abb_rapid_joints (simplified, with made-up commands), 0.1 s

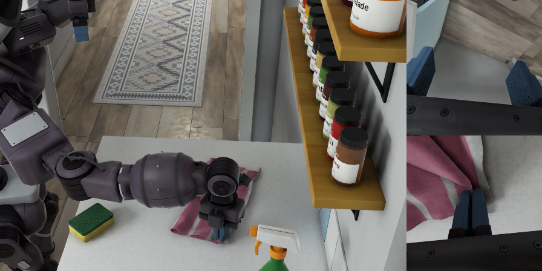R joints 90 91 -33 49 -97 100 -73, 740 -707 20, 1 -1 -100, 82 -57 1, 2. L joints 157 41 -56 111 -52 106 -64, 456 -52 269, 0 0 -100, 0 100 0, 94. Torso joints 56. Camera 501 -1605 990, 17 79 -59, 98 -20 1
T_ROB_R: MoveAbsJ [89.9,91.0,-33.5,48.8,-97.1,99.7,-73.2], v10, fine, tool0;
T_ROB_R: g_MoveTo 2.1;
T_ROB_L: MoveAbsJ [157.3,40.7,-55.7,110.8,-51.8,105.7,-64.4], v10, fine, tool0;
T_ROB_L: g_MoveTo 94.0;
Set_torso [56.1];

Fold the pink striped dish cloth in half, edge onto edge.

T_ROB_R: MoveAbsJ [90.6,90.6,-33.7,48.2,-97.6,99.8,-73.5], v30, fine, tool0;
T_ROB_R: g_MoveTo 36.1;
